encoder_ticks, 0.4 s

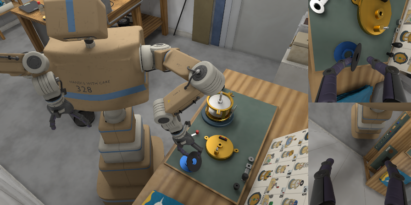R joints 134 12 -95 122 -70 38 114, 265 -101 286, 0 0 -100, 0 100 0, 126, tips 0 -74 146, 0 74 147. L joints -67 146 41 132 -74 -19 68, 321 394 88, 18 39 -90, 37 82 43, 35, tips 0 26 146, 0 -26 147. Torso joints 486. Base. Camera 824 284 999, -68 -5 -74, 2 100 -8
3575,2190,969,3432,1255,2475,3348,126,0,-74,146,0,74,147,1290,3713,2515,3544,1203,1832,2825,35,0,26,146,0,-26,147,486,0,0,2048

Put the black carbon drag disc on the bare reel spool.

3577,2190,970,3431,1255,2477,3348,126,0,-74,146,0,74,147,1316,3660,2502,3528,1256,1855,2738,51,0,35,146,0,-34,147,485,0,0,2048
